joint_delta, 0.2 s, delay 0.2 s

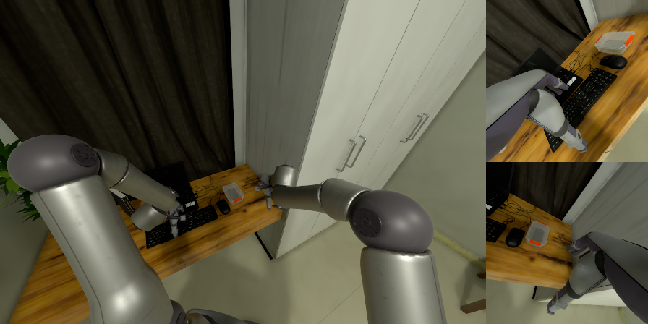R joints -37 52 97 -74 16 67, 552 159 220, 0 0 -100, 83 56 0, 106, tips 16 -12 136, 28 115 137, 6 116 138, -18 116 134. L joints 35 11 140 31 -23 -41, 302 478 152, 0 0 -100, -83 -56 0, 106, tips 17 12 136, 28 -115 137, 6 -116 138, -18 -116 134. Camera 49 37 803, 72 34 -61, 43 -90 0

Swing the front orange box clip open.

R516464560406488584500 L431550439624472421500
